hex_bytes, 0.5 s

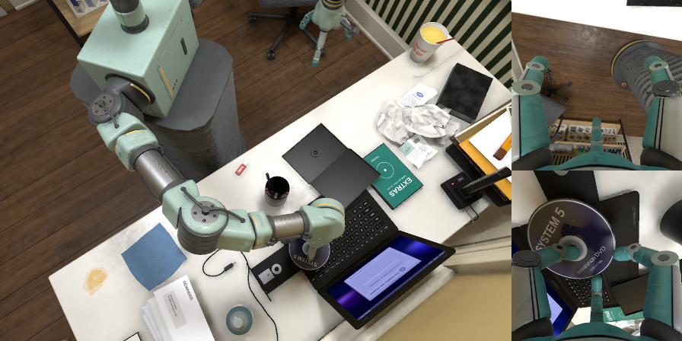R 158 984 138, 1 100 -1, 18 1 98, 52, tips 0 -35 137, 29 17 136, -29 17 136. L 197 832 700, 0 100 0, -30 0 -95, 142, tips 0 82 147, 71 -41 147, -71 -41 147. Base. Camera 1065, 0 95 32, 100 1 0

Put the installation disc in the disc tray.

BCB6138B58937EB51FBDB8008008008008008008008008007FF8057FE800800800000800800800800800800800800800800800800
